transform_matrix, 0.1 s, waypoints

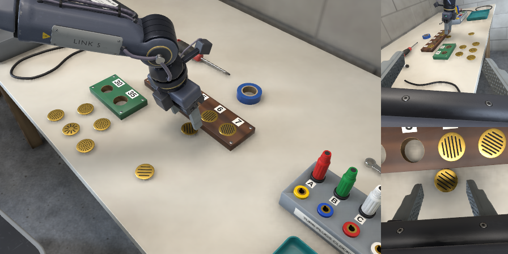R 548 -530 850, 26 -5 -96, -19 -98 0, 60. L 421 88 1004, 20 -98 -7, -94 -17 -30, 110. Camera 106 -879 1398, 55 42 -72, 59 -81 -2
right matrix: 0.947 -0.192 0.258 0.548 -0.185 -0.981 -0.054 -0.530 0.263 0.004 -0.965 0.850; gripper: 0.060
left matrix: -0.281 -0.938 0.200 0.421 -0.127 -0.171 -0.977 0.088 0.951 -0.300 -0.071 1.004; gripper: 0.110

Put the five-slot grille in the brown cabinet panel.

right matrix: 0.947 -0.193 0.257 0.558 -0.185 -0.981 -0.054 -0.533 0.263 0.003 -0.965 0.823
left matrix: -0.282 -0.938 0.201 0.421 -0.127 -0.171 -0.977 0.088 0.951 -0.301 -0.070 1.004
